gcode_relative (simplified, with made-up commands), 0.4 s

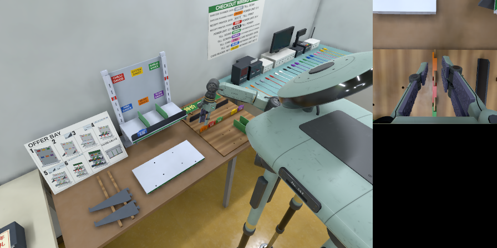R 731 46 103, -6 26 -96, 98 21 0, 27. Base. Camera -163 526 983, 69 -28 -66, -41 -91 -5

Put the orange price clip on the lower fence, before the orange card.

G91 G1 X-0.3 Y-0.5 Z-15.7 A-0.4 B-0.2 C-0.5 S20.8
